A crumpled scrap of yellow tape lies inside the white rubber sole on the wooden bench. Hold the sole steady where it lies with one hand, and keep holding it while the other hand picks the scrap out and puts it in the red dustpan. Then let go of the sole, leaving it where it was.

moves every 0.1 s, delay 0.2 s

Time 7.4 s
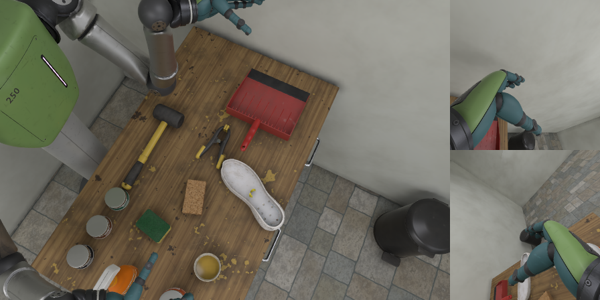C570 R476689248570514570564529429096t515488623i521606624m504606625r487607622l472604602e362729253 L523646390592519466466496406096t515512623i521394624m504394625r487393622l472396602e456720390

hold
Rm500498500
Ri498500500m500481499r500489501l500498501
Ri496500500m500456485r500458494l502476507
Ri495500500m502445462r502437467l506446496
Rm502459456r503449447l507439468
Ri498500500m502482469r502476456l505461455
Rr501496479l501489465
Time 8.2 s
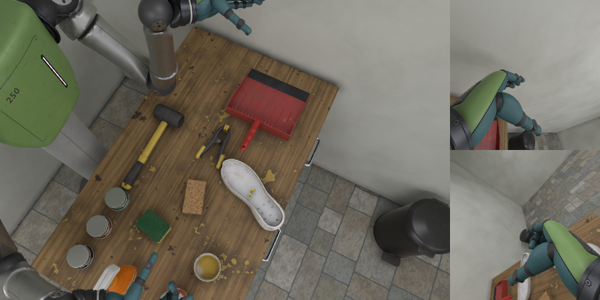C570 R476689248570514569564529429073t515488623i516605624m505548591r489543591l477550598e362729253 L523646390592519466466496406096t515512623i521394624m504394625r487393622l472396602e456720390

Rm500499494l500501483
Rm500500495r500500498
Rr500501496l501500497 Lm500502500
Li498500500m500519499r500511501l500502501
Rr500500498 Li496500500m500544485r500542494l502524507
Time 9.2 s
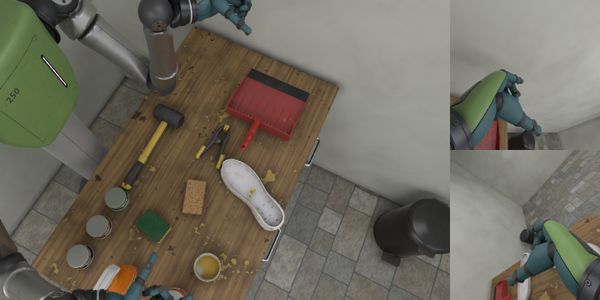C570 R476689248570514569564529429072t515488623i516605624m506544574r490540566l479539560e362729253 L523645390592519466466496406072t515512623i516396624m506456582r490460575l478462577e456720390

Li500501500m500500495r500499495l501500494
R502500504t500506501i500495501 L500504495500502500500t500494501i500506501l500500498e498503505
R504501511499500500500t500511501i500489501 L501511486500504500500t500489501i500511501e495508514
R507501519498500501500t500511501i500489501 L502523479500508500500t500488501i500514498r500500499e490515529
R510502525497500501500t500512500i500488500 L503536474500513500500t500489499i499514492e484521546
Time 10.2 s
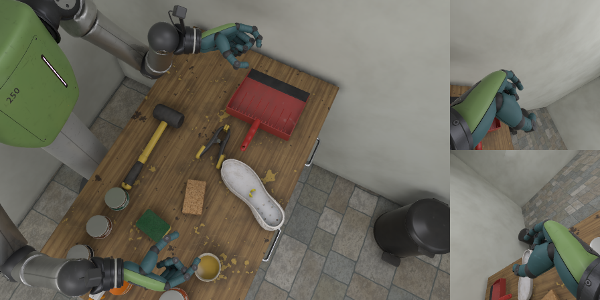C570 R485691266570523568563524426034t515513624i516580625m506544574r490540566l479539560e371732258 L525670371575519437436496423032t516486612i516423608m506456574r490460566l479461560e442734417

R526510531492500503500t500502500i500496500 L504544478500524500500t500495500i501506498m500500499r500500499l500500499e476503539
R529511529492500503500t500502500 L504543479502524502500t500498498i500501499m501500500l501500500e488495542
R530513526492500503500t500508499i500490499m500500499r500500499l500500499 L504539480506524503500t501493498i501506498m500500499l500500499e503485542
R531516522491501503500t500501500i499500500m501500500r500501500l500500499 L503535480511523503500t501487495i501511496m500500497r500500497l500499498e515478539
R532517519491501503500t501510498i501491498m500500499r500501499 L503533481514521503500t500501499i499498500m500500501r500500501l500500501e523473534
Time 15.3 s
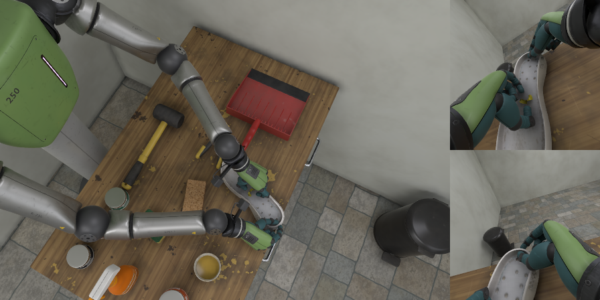C570 R546760285565564542558495419000t517536623i517555625m506544567r490541559l479540554e416722281 L530765313499599483410506543017t517476606i517433607m506456574r490460566l479461559e465715405

Ri500497499
Li500500501
L499502501t501496501i500504501
L499503502
L499504503i501505500
L500504502t501497500i501505500
Li501505500
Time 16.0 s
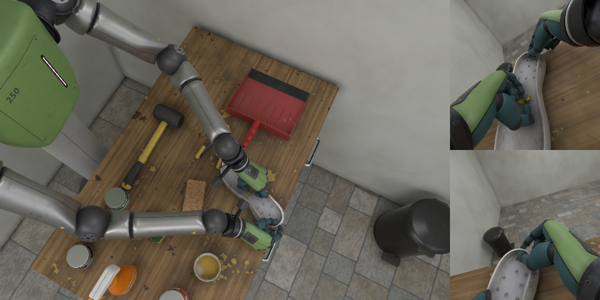C570 R546760285565564542558495419000t516536623i516556625m506544568r490542560l478540555e416722281 L530765313499599483410507543011t517472606i517435608m506457575r490460566l479461560e465715406

Lt499497500i500505500
Lt499497500i500505500
Lt499496501i500505501
Lt500499501i500500501
Lt500499500i500501499m500500499r500500499l500500499
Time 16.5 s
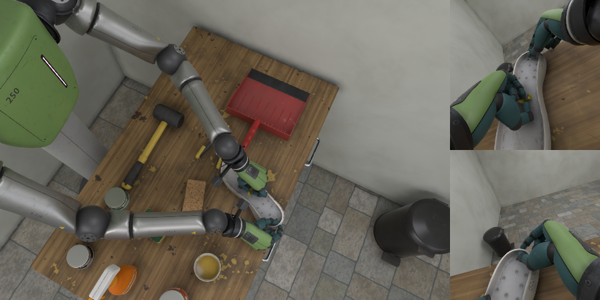C570 R546760285565564542558495419000t516536623i516555625m506544568r490542560l478540555e416722281 L530766313499599483410507543004t518469606i518442608m506457575r490460566l479461560e465715406

Lt501496498i501503497m500500497r500500497l500500497
L500497501t501495498i501505497l501500497
Rt501500500 L500488501m500500497r500500497
Ri500498500 L501473504498499500500t500495498i501507497m500500497r500500497l501499497e507492510
Rt500501500 L503460510496498501500t500497499i501505498m500500497r500500497e509490518
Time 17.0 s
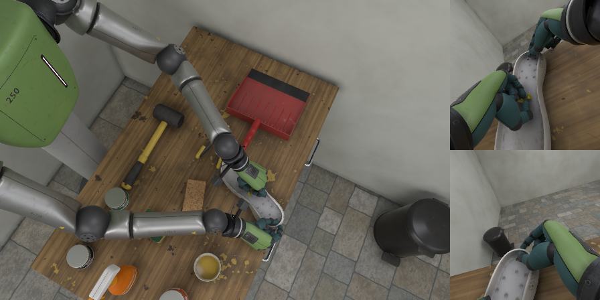C570 R546760285565564542558495419000t516536623i516555625m506544568r490542560l478540555e416722281 L530765314499599483410506543002t518467606i519442607m506457572r490460564l479461557e465714406

L506457520491496502500t500499500i501504499m500500497r500500497e505493529
Rt499502500 L509459531485494502500t500499499i501504498m500500497r500500497l500499498
Ri500498499 L510469540482494503500r500499498
Rt500503499 L512477546480493502500t500498498i501505497m500499498
L513486548480493501500t500497498m500499498r499499499l500500499
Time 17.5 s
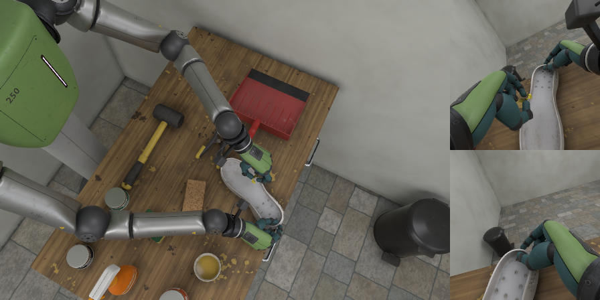C570 R546760285565564542558495419000t517535624i516555625m506544568r490542560l478540555e416722281 L533744324499594466407511535002t518467606i519442608m506456567r490460559l479460554e466712424

L514492551480493501500i501506497m500499498r499499498l500499499
L514497551481492500500t500496498i501507496m500499498l500499498e477500544
L514501553482491499500t500497499i501506497m500500498r500499498
L514504554486491499500t499498499r500499499
L515508555492490499500i500505498
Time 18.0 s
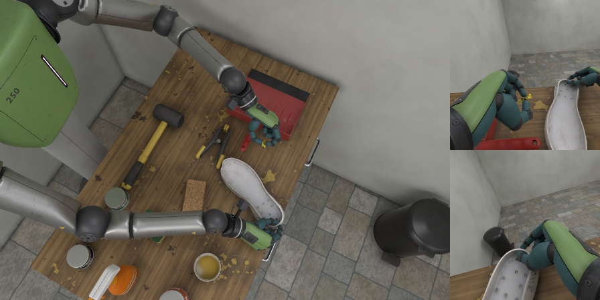C570 R546760285565564542558495419000t517536623i516555625m506544568r490542560l478540555e416722281 L540737350505576435403520516003t518466606i519442608m506455564r490458557l478458552e454713449

L515513555496490499500t500499499i500504498m500500502r500500501l500501501
L515520554499490500500r500500502l500501502
L513526547500492500500m500500503
L511532539500495500500r500500502
L507533528
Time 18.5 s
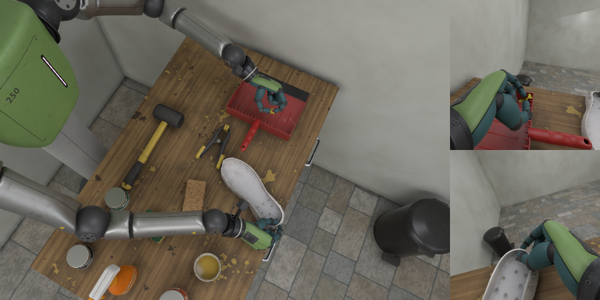C570 R546760285565564542558495419000t517536623i516555625m506544568r490542560l478540555e416722281 L549744380519568429403523496003t518466606i518442609m506455565r490458558l478459552e446710462

L505528516
L502524508l501500501e518478502
L501522505e523473500
L502519506500499501500e519479497
L501513503
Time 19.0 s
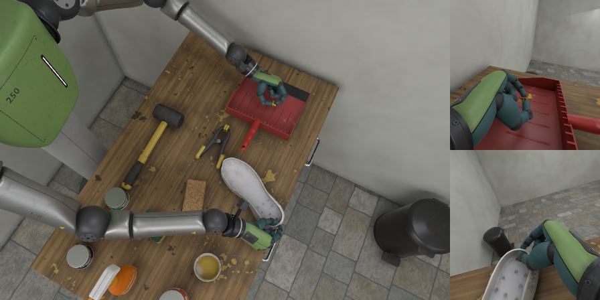C570 R546760285565564542558495419000t517536623i516555625m506544568r490542560l478540555e416722281 L552759391521568429403523493003t518466606i518442609m506455566r490458559l478459554e453700464

hold
hold
hold
hold
hold
Lt499500500i500503499
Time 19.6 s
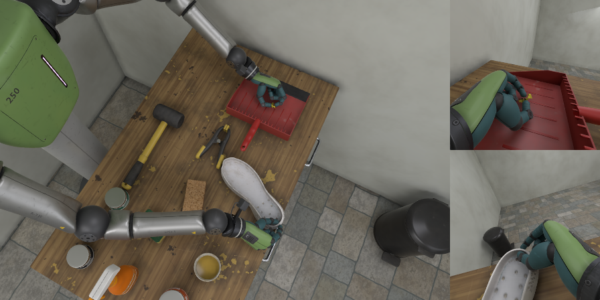C570 R546760285565564542558495419000t517536623i516555625m506544568r490542560l478540555e416722281 L553763392521568430403522492003t518466606i518442609m506455566r490458560l479459554e456697463

L500498499t499500500i500501500
L499490499t500501500i500499500
L498481499t500502500i500498500e483513507
L495473501499501499500t501503500i500498499e476518509
L492467502t500504500i499495499m500500501r500500501l500500501e477513511
L489463503498500499500t499508500i499490499m500501504r500500502
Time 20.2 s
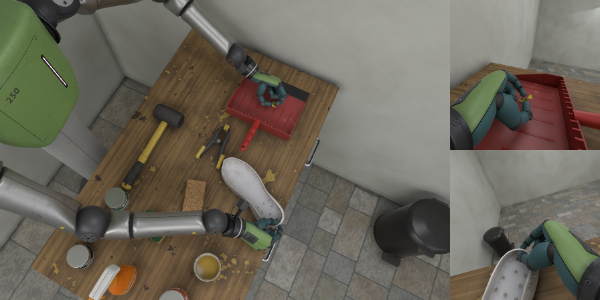C570 R546760285565564542558495419000t517536623i516555625m506544568r490542560l478540555e416722281 L552757391521567429403522492005t518468606i518441609m506455566r490458560l479459554e449702466

L482461504495500499500t498512500i498486499m500501505l500500502
L475464504493501499500i499489500m500501505r500500502
L474472504494502499500m500500504r500500502l500500502
L478481502496501499500r500500502
L488491500r500500502l500500502
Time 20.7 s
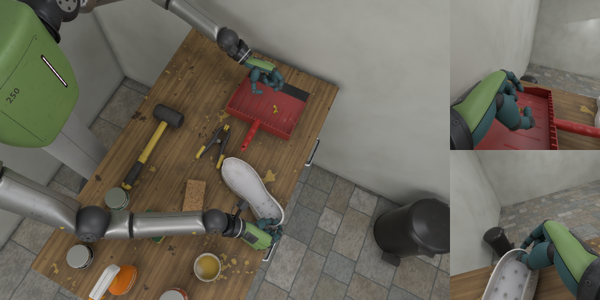C570 R546760285565564542558495419000t517536623i516555625m506544568r490542560l478540555e416722281 L542738393521562424403524492025t516481606i516426608m506457572r490458562l478459556e438700476

L496498499
Lr500501501
L500500500r500501501l500501501
R500500500t499501500
Rt500501500i500499500 Lr500501501
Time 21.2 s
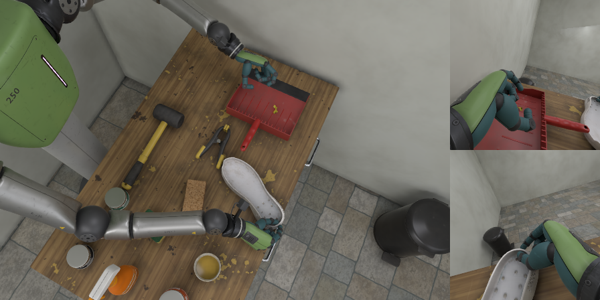C570 R546760285565564542558495419000t517536623i516555625m506544568r490542560l478540555e416722281 L538734393521560423403524492026t516482606i517425608m506456574r490458564l478459558e435700477

R500497500t500499500i500501500 Ll501501501
R500489500t500499500i500502500e499498493 Lr500501501
R500479501t500498500i500502500
R497464503t500494500i499508500m500500502r500500502l500500501
R494453509t499489500i499513500m500499503l500500502
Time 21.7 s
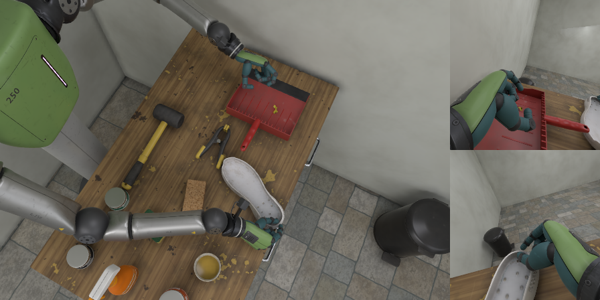C570 R546756285565564542558495419001t517535623i516556625m506544568r490542560l478540555e416721279 L538734393521560423403524492026t516482606i517425608m506456574r490460566l479461560e435700477

R491452514t499491501m500499504r500500503l500500503e496500492
R489459518m500499503e497500495
R489469519m500500502r500500502
R490479516m500500502r500500502l501500501
R494490509m500501502
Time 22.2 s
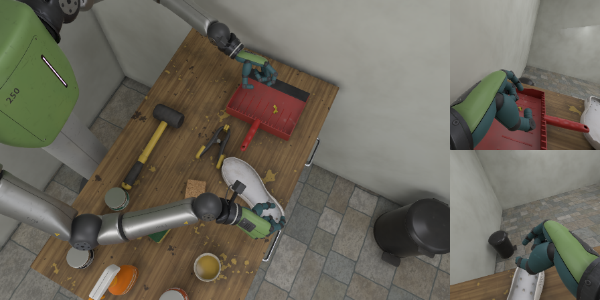C570 R541733293564564542558495419017t516524624i515569625m507543572r490541563l478540558e413722276 L538734393521560423403524492026t516482606i517425608m506456574r490460566l479461560e435700477

R498497503
Rr500499501l500499501
Ri500500501
hold
hold
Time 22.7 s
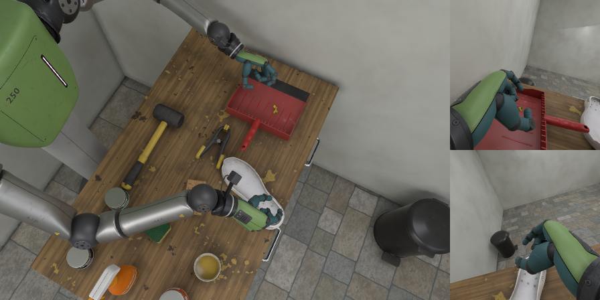C570 R540730295564564542558495419018t516524625i515570625m507544574r490541565l478539559e413723277 L538734393521560423403524492026t516482606i517425608m506456574r490460566l479461560e435700477

Rr500500501
Rt499500500
hold
hold
hold
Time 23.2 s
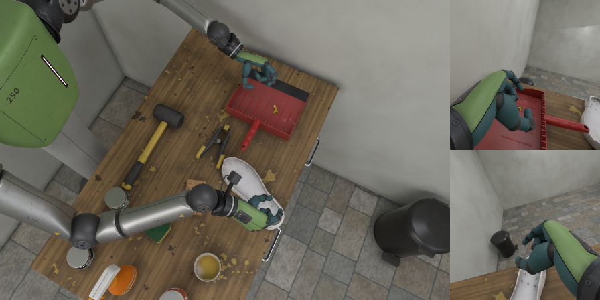C570 R540730295564564542558495419018t515524625i515570626m507544574r490540566l478539559e413723276 L538734393521560423403524492026t516482606i517425608m506456574r490460566l479461560e435700477

done
